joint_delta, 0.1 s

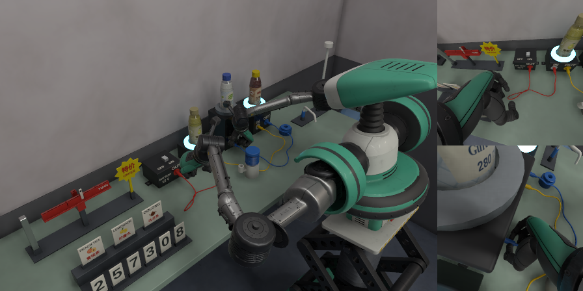R joints 96 6 -105 61 -104 83 -21, 623 -19 26, 30 33 -89, -5 -93 -36, 2, tips 17 34 106, 19 57 108, 7 45 64, -10 43 57, -22 41 52. L joints 87 98 -69 128 80 -66 72, 443 328 193, 6 -40 -91, -87 -47 16, 14, tips 17 -26 106, 17 -68 108, 7 -44 74, -10 -40 66, -22 -40 59. Torso joints 230. Base. Camera -330 953 1012, 60 -55 -58, -68 -73 -1

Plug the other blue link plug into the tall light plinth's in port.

R500499500496500499497498t501508496i501491495m500500500r500501499l500500500 L500499500499500500500501t500500500i500499500m500500500r500500500l500500499 B500500500
